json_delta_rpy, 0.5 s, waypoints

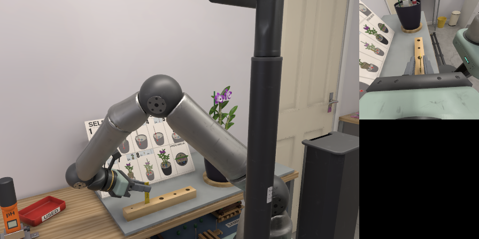R 376 194 108, -1 -90 -44, -100 1 0, 20. Base. Camera -414 546 562, 82 -51 -25, -53 -85 -2

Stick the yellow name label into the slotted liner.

{"arm": {"position": {"x": -0.2, "y": -1.3, "z": -4.0}, "rotation": {"roll": 0.1, "pitch": 0.0, "yaw": 0.1}, "grip": 0.14}}
